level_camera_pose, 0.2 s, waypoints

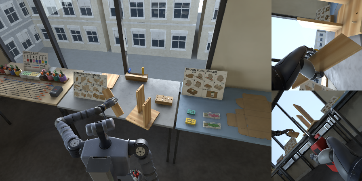R -153 1600 703, -68 -7 73, 71 -27 65, 0, tips 24 33 125, 21 47 113, 6 33 95, -8 32 95, -26 44 104. L -324 1265 1220, 3 63 78, -89 37 -27, 74, tips 16 -7 124, 21 -96 126, 4 -96 125, -12 -96 122, -28 -93 108. Base. Camera 2225, -5 67 74, 100 8 0
R462900426432493573571473565000t500500500i500500500m500500500r500500500l500500500 L419816555503563578411537473074t500500500i500500500m500500500r500500500l500500500 B500500500

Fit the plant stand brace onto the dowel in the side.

R462900426432494573571473565000t496520495i499486492m501493483r502493490l509492494 L426813551509553584408536487059t500460491i499519502m500514499r500506500l501500500
